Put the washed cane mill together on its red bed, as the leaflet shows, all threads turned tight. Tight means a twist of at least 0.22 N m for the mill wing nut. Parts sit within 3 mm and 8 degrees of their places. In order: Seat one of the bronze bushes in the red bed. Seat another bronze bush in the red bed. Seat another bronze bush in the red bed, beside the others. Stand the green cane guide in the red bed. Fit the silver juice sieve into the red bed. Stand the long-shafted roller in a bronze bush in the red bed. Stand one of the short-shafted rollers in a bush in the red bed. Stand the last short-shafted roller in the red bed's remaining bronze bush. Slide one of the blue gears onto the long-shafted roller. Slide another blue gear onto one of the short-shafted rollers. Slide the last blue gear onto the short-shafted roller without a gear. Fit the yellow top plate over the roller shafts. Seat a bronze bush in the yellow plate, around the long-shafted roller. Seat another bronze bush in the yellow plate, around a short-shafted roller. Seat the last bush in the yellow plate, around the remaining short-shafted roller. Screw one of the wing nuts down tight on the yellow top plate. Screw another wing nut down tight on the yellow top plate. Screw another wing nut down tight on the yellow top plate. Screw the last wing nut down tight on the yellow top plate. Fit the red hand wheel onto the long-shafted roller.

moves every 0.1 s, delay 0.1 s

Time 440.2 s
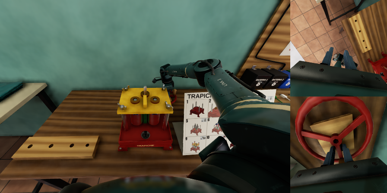C540 R540628406518598501495500600020e558547340 L386551250480597516562500579034e376530176 E468540

hold
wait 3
R500495500
R500491500
R500488500
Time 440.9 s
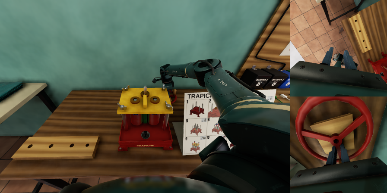C540 R540628405518598501495500600014e558546340 L386551250480597516562500579034e376530176 E468540

R500488500
R499487500
R499487500500500501500
R500488500
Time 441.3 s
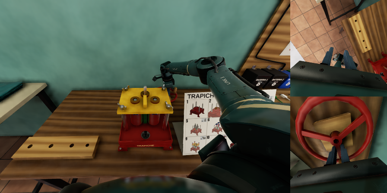C540 R540623405518598501495500600014e559544340 L386551250480597516562500579034e376530176 E468540

R500489500
R499490500
R499493500
R500496500
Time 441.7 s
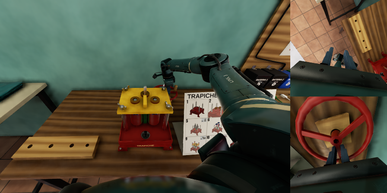C540 R540619406517598501495500600014e561541340 L386551250480597516562500579034e376530176 E468540

R500497500
hold
R499498499
hold
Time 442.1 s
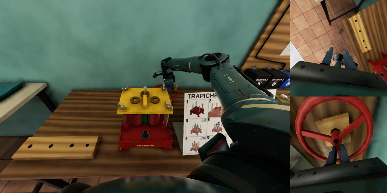C540 R540618406517598501495500600014e561541340 L386551250480597516562500579034e376530176 E468540

hold
R500498500
hold
R500497500
R500494500
R499490500
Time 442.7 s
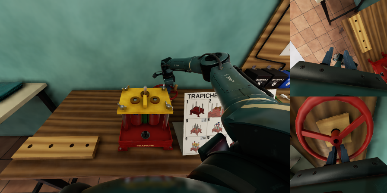C540 R540618405517598501495500600014e561541340 L386551250480597516562500579034e376530176 E468540

R499484500
R500480500
R500479500
R500479499e502488500
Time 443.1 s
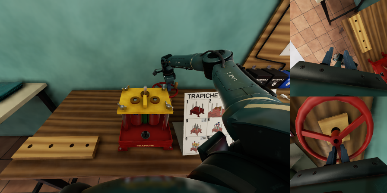C540 R540612406517598501495500600014e562538339 L386551250480597516562500579034e376530176 E468540

R500478500e502488499
R500478500e502489499
R499478499
R499478499
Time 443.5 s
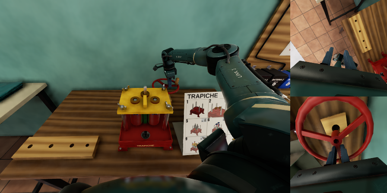C540 R540604406518598501495500600014e563534339 L386551250480597516562500579034e376531176 E468540

R499478500
R500478500
R499477500500499501500
R499478499499498501500
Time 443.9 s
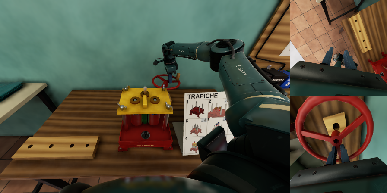C540 R540595405517598501495500600014e564530338 L386552250480597516562500579034e376531176 E468540

R499478498499497500500
R498478498500497500500
R498478498500496500500
R499478497499495500500
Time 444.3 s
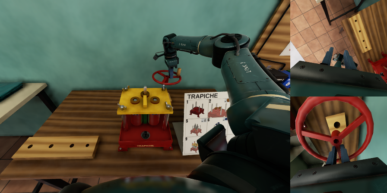C540 R540586405517598501491501600014e565526337 L386552250480597516562500579034e376531176 E468540

R497479495498492501500
R495479493497488501500
R495479492497486501500
R495480492497485501500
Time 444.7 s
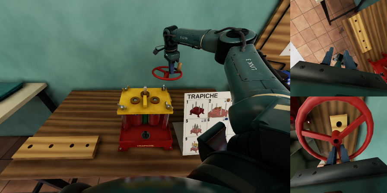C540 R539577403517599501478503598014e566523336 L386551250480597516562500579034e376531176 E468540

R495485491496484501500
R494490490496482501500
R493492489496480501500
R492493488495478502500
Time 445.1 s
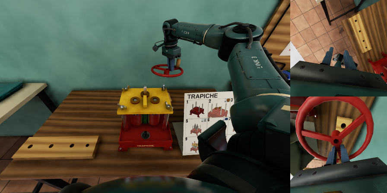C540 R536571399516599500455508589014e567521335 L386552250480597516562500579034e376531176 E468540

R492493488495477502500
R492494488495477502500e504495496
R493494487496477502500
R492494487496477502500
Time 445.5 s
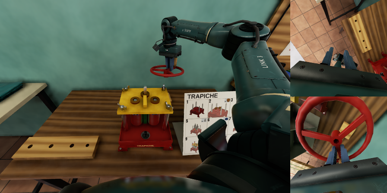C540 R533569394514599498427512568014e569519334 L386551250480597516562500579034e376531176 E468540

R492493487495477502500
R492494487495477501500
R492494488496477502500
R493494488496477502500
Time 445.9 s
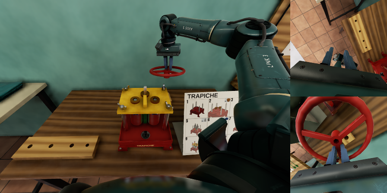C540 R530566389513599497408514537014e571518333 L386551250480597516562500579034e376530176 E468540

R493493487496477502500
R492493487496478502500
R492494488495478502500
R492494488495477502500
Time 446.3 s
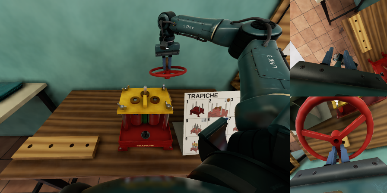C540 R527564383512599496401512503014e573518332 L386551250480597516562500579034e376530176 E468540

R492494487496477503500
R493494487496477503500e503497498
R493494488496477503500e502496498
R492494488496477502500
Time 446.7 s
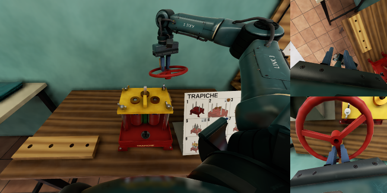C540 R524562378510599494406508468014e574518332 L386551250480597516562500579034e376530176 E468540

R492494487497477502500
R492493487497477503500
R493493488496477503500
R493494488496477503500
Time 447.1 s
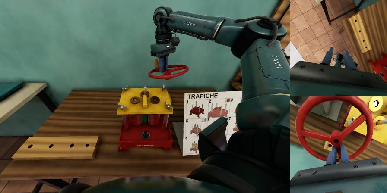C540 R520561373509599493422502437014e575518332 L386552250480597516562500579034e376531176 E468540

R492495487497478503500
R493494487497477503500
R493493487497477503500
R492494488497477503500
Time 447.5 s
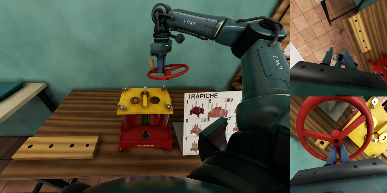C540 R517559367507599491449496414014e575518332 L386551250480597516562500579034e376531176 E468540

R492494488497477503500e498496499
R492494487497477503500
R493493487498477503500
R493493488498477503500
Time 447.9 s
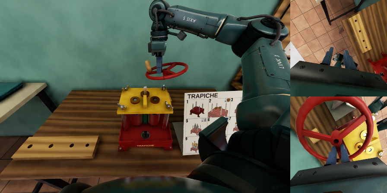C540 R514556362506599489482491402014e575517331 L386551250480597516562500579034e376530176 E468540

R493494488497477503500
R492494488497477503500
R492494487498477504500
R493494487498477504500
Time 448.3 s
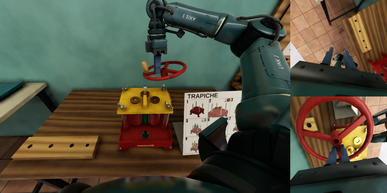C540 R511554357505599488518487402014e574517332 L386551250480597516562500579034e376530176 E468540

R493494488498477504500
R492494488498477504500e498497500
R492493488498478504500e497496500
R493493488498478504500e498498500
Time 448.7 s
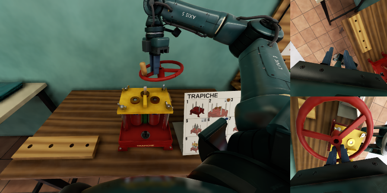C540 R508552351504599487551487415014e574518332 L386551250480597516562500579034e376530176 E468540

R493494488499477504500e497499501
R492494487499477504500e497499501
R492493487499477504500e496499501
R493494488498477504500e496499501
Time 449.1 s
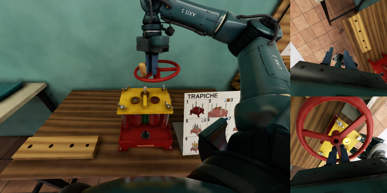C540 R504550346502599485578489438014e572517332 L386551250480597516562500579034e376531176 E468540

R493494488498477504500
R493494488499478504500
R493494488499478505500
R493494489499479505500
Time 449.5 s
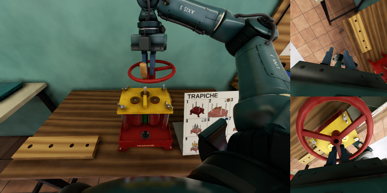C540 R501548341501599484595493469014e571517333 L386551250480597516562500579034e376530176 E468540

R494495490499482504500
R495498492500485503500
R496506494500489502500
R498512496500493502500
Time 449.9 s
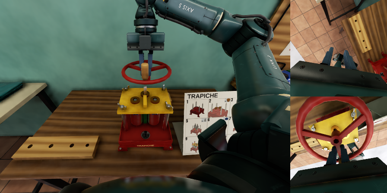C540 R499547336500598483600499497014e569518334 L386551250480597516562500579034e376530176 E468540

R499512499
R500508500
R500503500
hold
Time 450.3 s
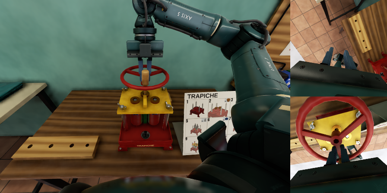C540 R498552336500598482600501503014e570520334 L386551250480597516562500579034e376530176 E468540

hold
R501503499501499500500
R502507499e503500499
R502508499500499499500e503500499
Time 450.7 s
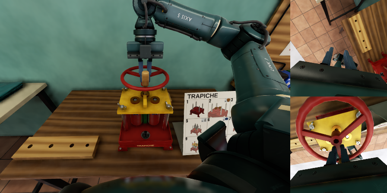C540 R498553335500598483600501504014e570521334 L386551250480597516562500579034e376530176 E468540

R501505500
R500502500
hold
R500499500
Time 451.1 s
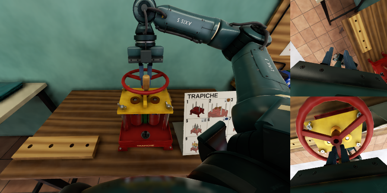C540 R499556335501598482600500505014e571521334 L386551250480597516562500579034e376530176 E468540

hold
R500500500
R500504500
R500509500
R500512500
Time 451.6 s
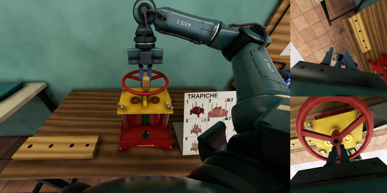C540 R499557335501598482600500504014e571521334 L386551250480597516562500579034e376530176 E468540

R500513500
R500512500
R501512500500500500510
R500507500
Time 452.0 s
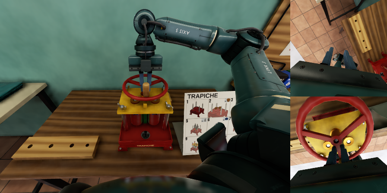C540 R499563335501598482600500505014e572524335 L386551250480597516562500579034e376530176 E468540

hold
hold
hold
hold
R500491500
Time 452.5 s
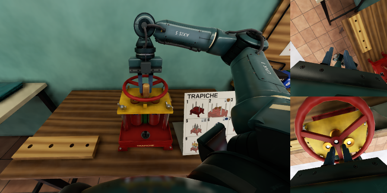C540 R499565335500598482600500504024e572525335 L386551250480597516562500579034e376530176 E468540

R501483500
R504481500502499501500
R509484501504498501500
R518489503507498501500
